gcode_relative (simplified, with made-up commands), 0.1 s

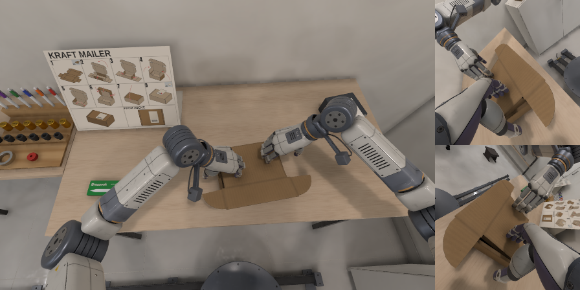R 527 -124 110, 8 -8 -99, -12 99 -9, 80, tips 15 -1 125, 21 93 125, 4 95 125, -12 95 121, -28 96 107. L 472 74 120, 6 11 -99, -8 99 10, 80, tips 15 0 125, 21 -94 125, 4 -94 126, -12 -95 121, -28 -96 107. Base. Camera 253 86 728, 47 -1 -88, -5 -100 -2

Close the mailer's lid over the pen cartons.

T1 G91 G1 X-0.2 Y0.9 Z1.2 A0.0 B0.0 C0.0 S79.6
T1 M100 (index) -0.3 1.5 -0.1
T2 G91 G1 X0.0 Y0.0 Z0.0 A0.0 B0.0 C0.0 S79.5
